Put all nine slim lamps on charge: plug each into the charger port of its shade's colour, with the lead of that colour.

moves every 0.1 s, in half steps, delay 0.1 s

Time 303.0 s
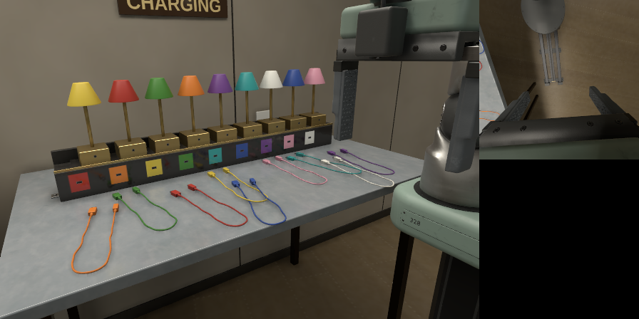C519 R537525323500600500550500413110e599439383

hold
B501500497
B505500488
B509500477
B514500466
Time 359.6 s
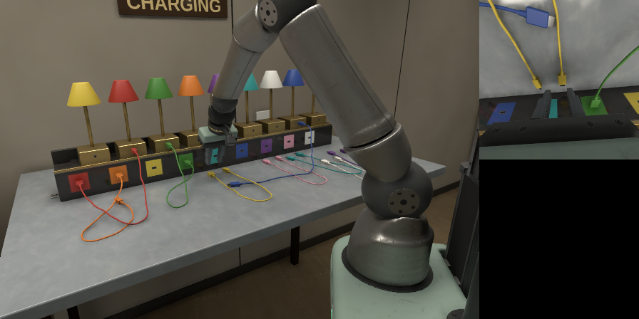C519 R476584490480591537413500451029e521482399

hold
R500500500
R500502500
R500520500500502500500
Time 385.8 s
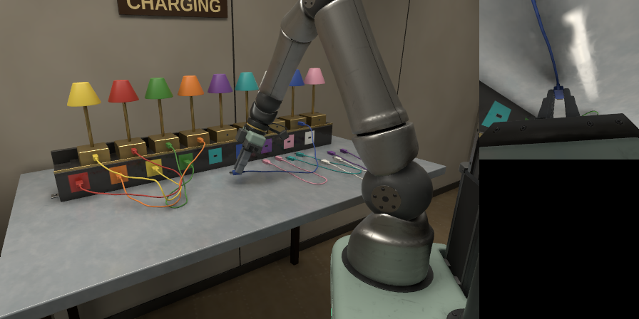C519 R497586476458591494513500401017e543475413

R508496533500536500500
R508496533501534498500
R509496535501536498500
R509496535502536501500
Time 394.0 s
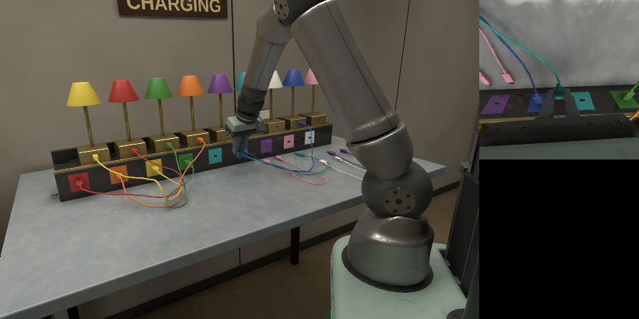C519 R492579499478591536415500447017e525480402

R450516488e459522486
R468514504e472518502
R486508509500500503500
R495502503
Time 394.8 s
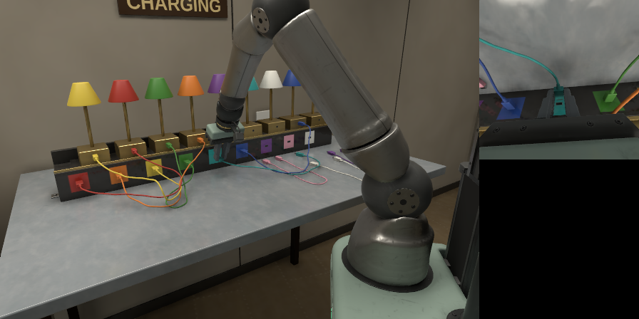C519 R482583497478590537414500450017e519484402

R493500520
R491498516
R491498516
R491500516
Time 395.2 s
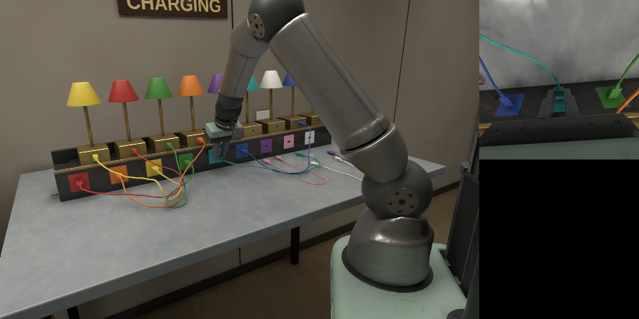C519 R480582501479591537414500450017e517485404

R490500518
R487500521
hold
hold
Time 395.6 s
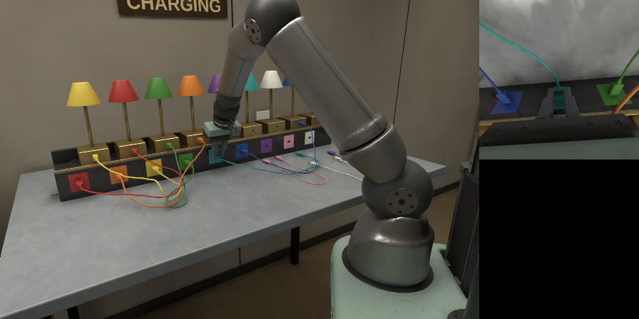C519 R479582503479591535413500450017e515487406

hold
R496500507
R499500502504500501514
R500500500
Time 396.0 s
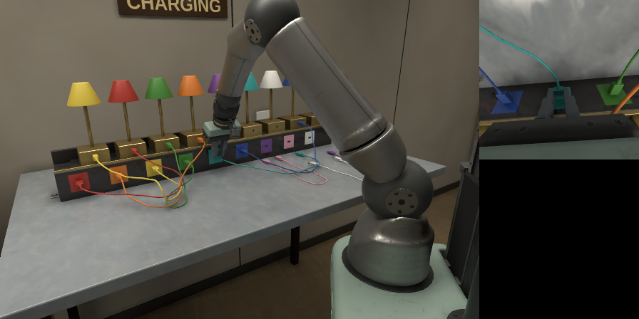C519 R479582503479591535414500450017e516487406

hold
hold
R501498498
R508480494
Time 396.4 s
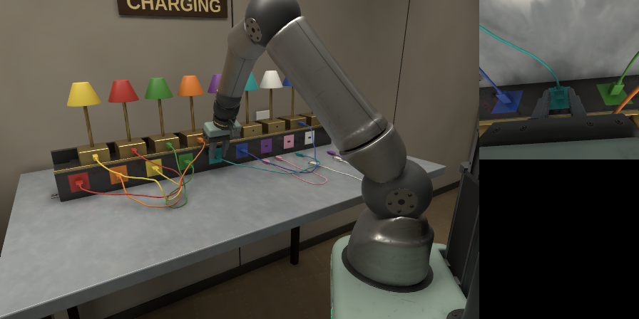C519 R479582503479591537413500450031e516486405

R522464493500500500493
R549466508502496501500
R573478529502494501500
R588486540502494501500
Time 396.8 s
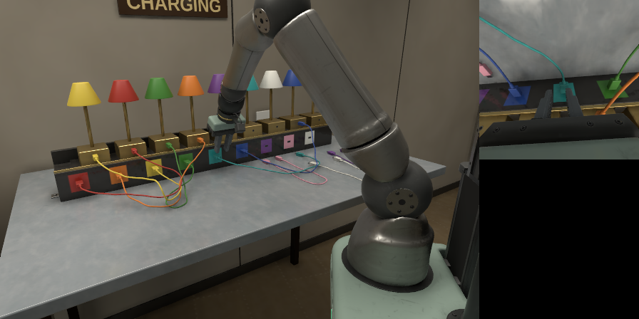C519 R485577503478590537414500449024e521482404

R588488542502492501500e545486531
R589488541503492503500e542488531
R589486541503492503500
R589486541502494501500
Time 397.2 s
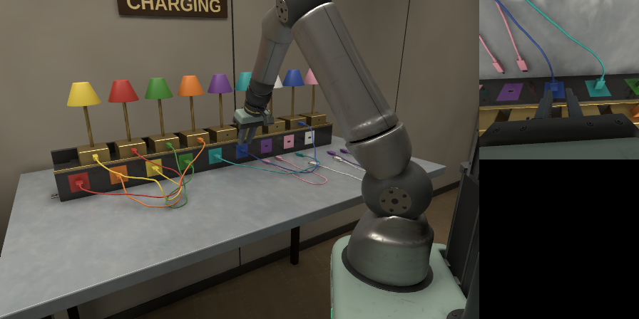C519 R504574512475589537417500444024e532479411

R588488542502494501500
R588488542503492503500
R588486542503492503500
R588486542502494501500
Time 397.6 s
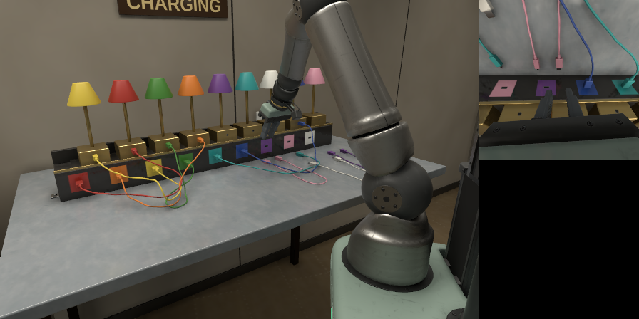C519 R527570522471588537421499439024e542478420

R588488540502494501500
R588488540504494501500
R583488538504494501500
R564492530502494501500
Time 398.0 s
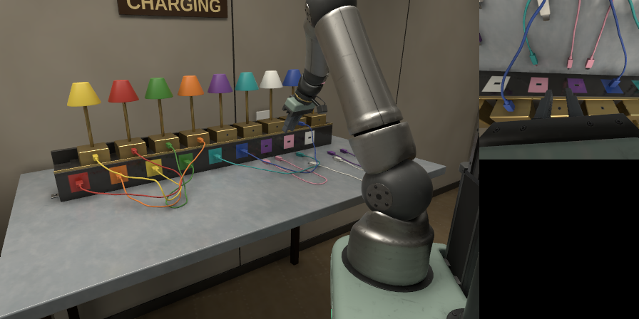C519 R546567531468587537424500435024e549480429

R544494520
R520496510
hold
R500500500
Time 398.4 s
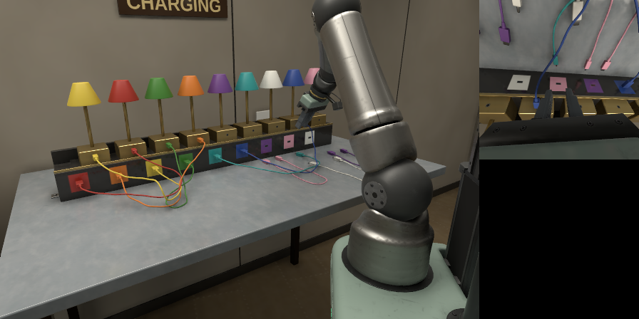C519 R554566535467587537426500433024e552482432

hold
R500504500e493504502
R500522500
R502544501
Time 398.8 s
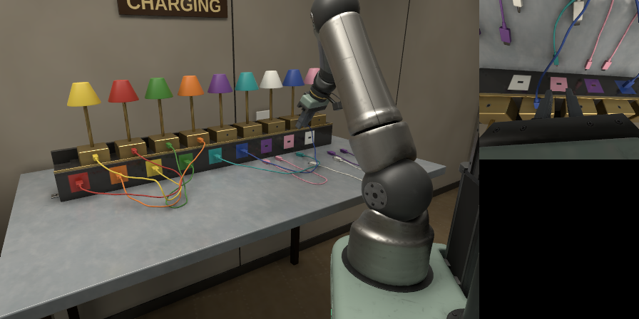C519 R554567535467587537425500433024e551482432

R503556503
R503558503
R502558501
R502554501500502500500
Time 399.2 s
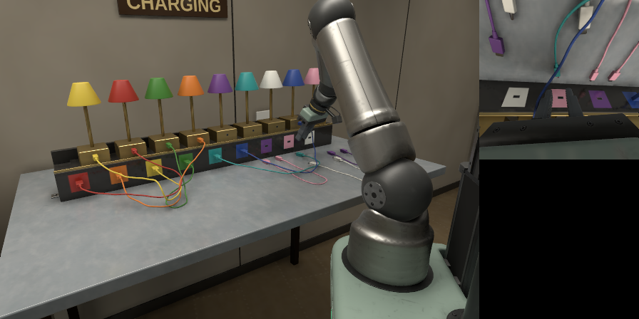C519 R555581535467587537425500433024e551486438

R502542501
R502532501
R500526500
R501524498
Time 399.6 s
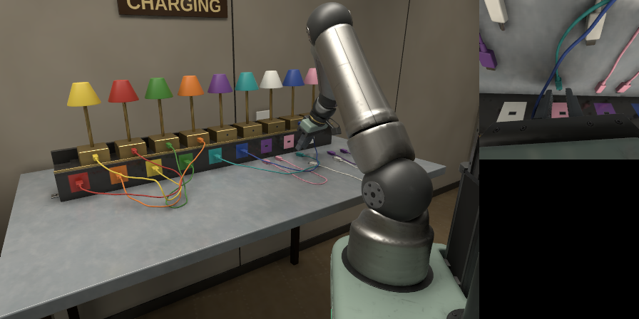C519 R555588536467587537425500434024e551488441

R501522498
R500518500
R500512500
hold
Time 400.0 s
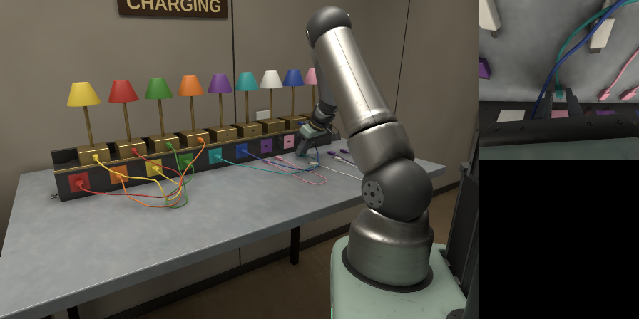C519 R555593536467587537425500434024e551490443

hold
R500500500500500500476
hold
hold
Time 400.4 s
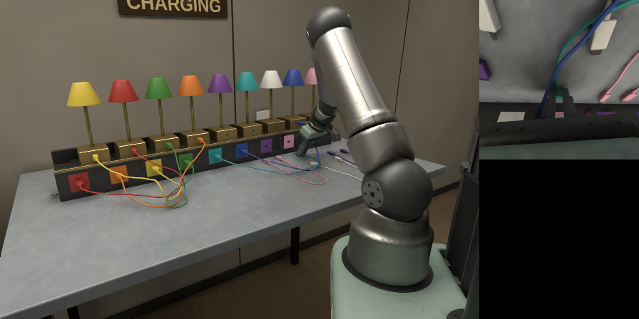C519 R555593536467587537425500434012e551490443

hold
R500498500
R499486502
R496470499
R476458487500504500500e482478469
R452452476500506500500e474470451
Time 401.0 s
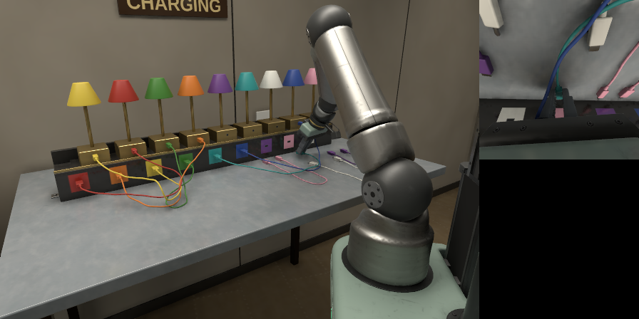C519 R555588535467587538424500435012e550487439

R434452466500508500500e473468439
R428454461500512500500
R422458458500512500500
R422458458500510500500
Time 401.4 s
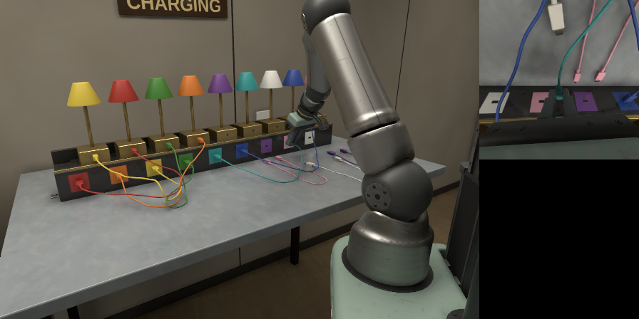C519 R540578527470587540420500440012e544480425

R424458460500510500500
R425460461500512500500
R436466467500510500500
R449474476500508500500
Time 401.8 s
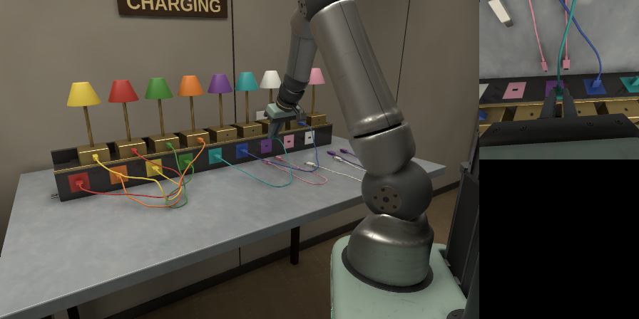C519 R523569518474586543415500447012e540476412

R461486493
R472496507
R486502509
hold
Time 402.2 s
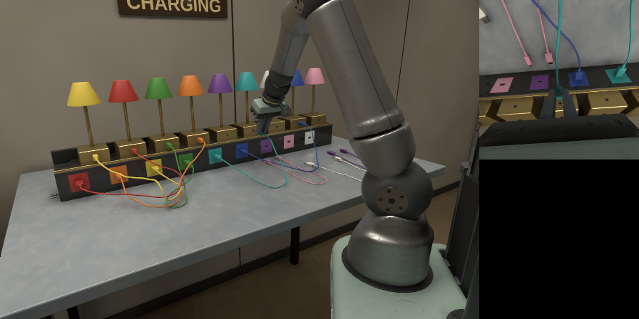C519 R515566518475587543414500450012e538477411

hold
R496500510
R494498519
R494498519
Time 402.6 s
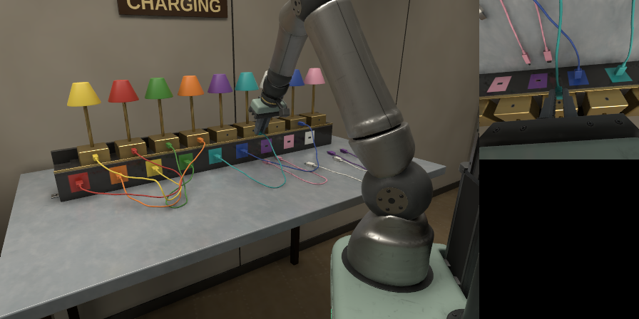C519 R515566519475587543414500449012e536478412

R494498516
R492500515
R491500516
R491500516
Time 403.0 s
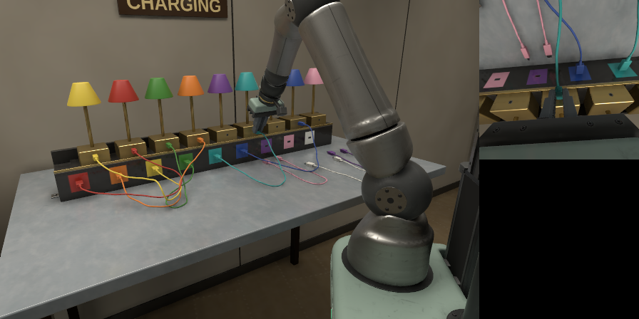C519 R513566522475587543414500450012e535479414

R490500518
hold
R494500510
hold
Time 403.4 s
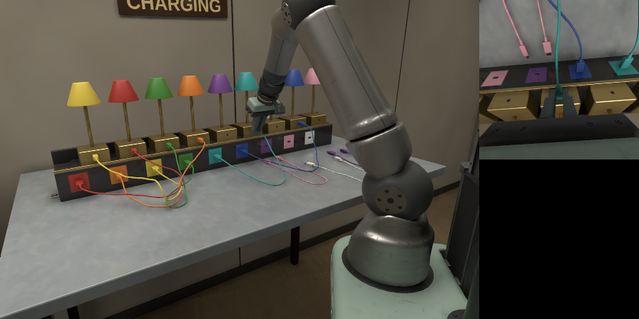C519 R513566524475587542414500450012e533480416

hold
R496500505
R499500502502500501514
R500500500502500501500
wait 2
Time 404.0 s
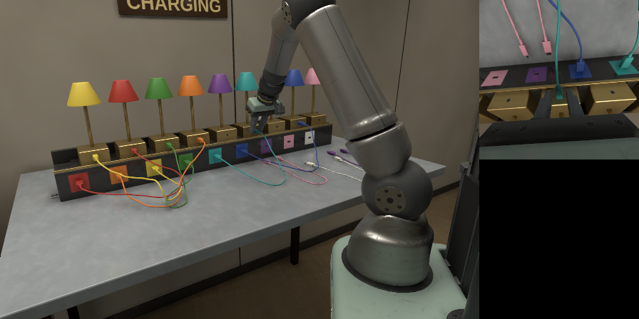C519 R513566524475587543414500450026e534480416

R501496498500500500503
R511482488
R522470474
R549486463498494499500e534476471
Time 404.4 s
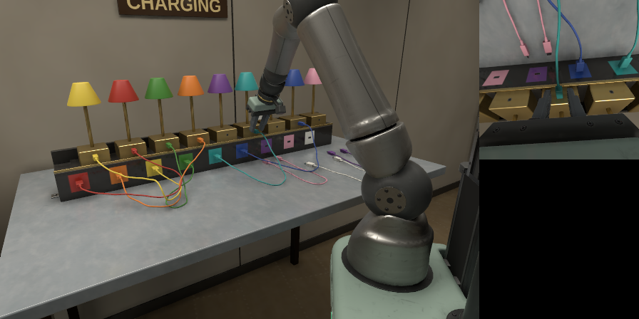C519 R514564522475587543414500450029e537477412

R572514454497488497500
R583530451495488496500
R583536451494488498500
R582538452494488498500
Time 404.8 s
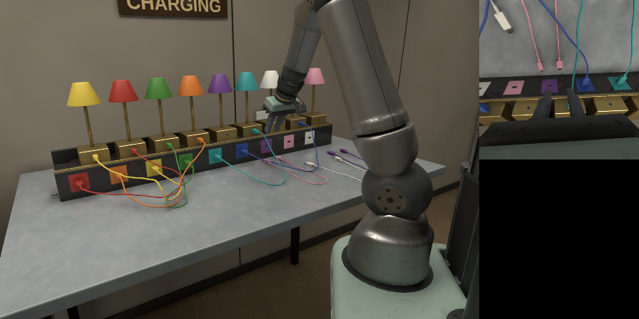C519 R530567511473588539418500443029e548472409

R583538451495488496500
R580538451495488496500
R576536455497490497500
R561530463497492497500
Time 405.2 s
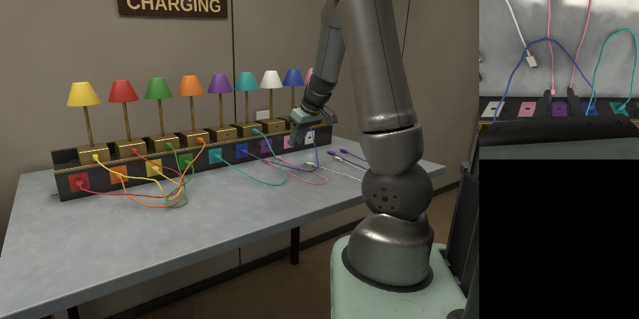C519 R546574502472590534423500436029e555471407

R541520475497494497500
R519510487
R505502497
hold
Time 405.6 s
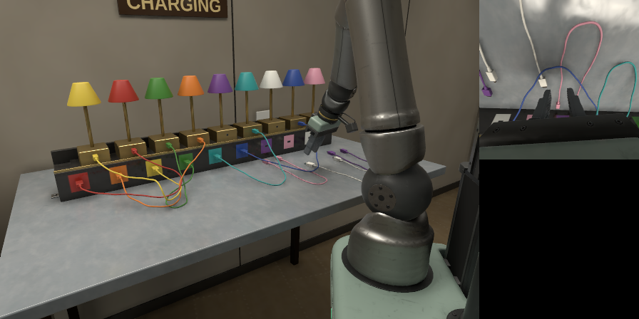C519 R556579496472591532426500433029e558470407

hold
R500504527500498500500
R499510552
R498524554500498500500
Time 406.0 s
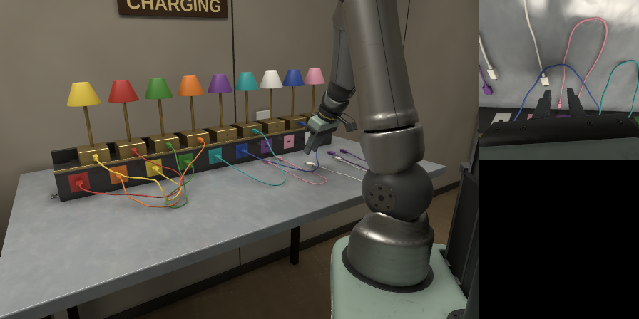C519 R556580502472591531426500432029e555472413

R501534538500498500500e471528557
R503544521
R505544507
R516530500
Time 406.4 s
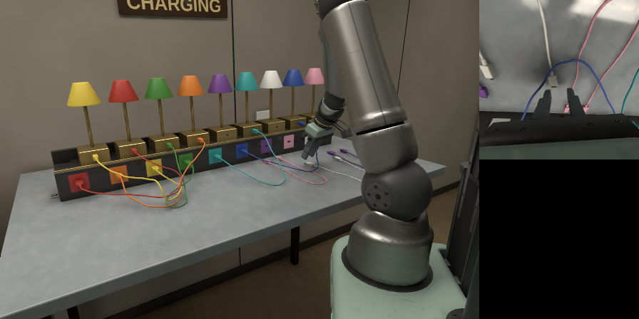C519 R556589507471591531427500432029e550477424

R523516501
R518514500
R506516500
R500512500
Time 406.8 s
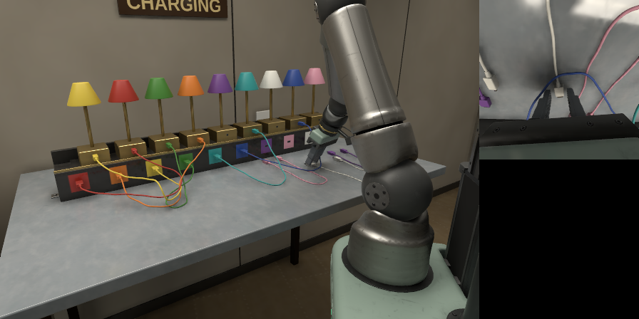C519 R559592507471591531427500432029e551479426

hold
hold
R500500500500500500471
hold
